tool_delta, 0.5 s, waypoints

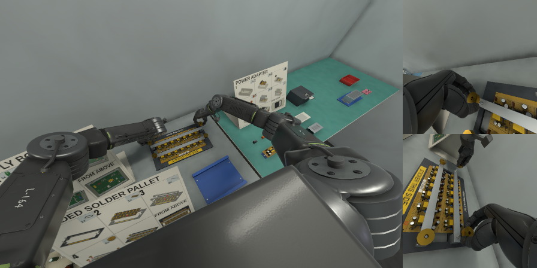R -4 623 498, 0 100 0, -99 0 15, 18, tips 12 24 104, 19 53 105, 5 56 105, -9 36 47, -18 35 42. L -278 622 370, 0 100 0, 97 0 -22, 18, tips 12 -23 104, 19 -54 106, 5 -52 105, -8 -36 47, -18 -35 43. Base. Camera 1499, 0 83 56, 100 0 0

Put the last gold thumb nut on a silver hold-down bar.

R504498521500500500485t501519494i499493498m500490496r500500500l500500500 L499498520500500500485t502471488i498515495m500515493r500500500l501501501 B500500500
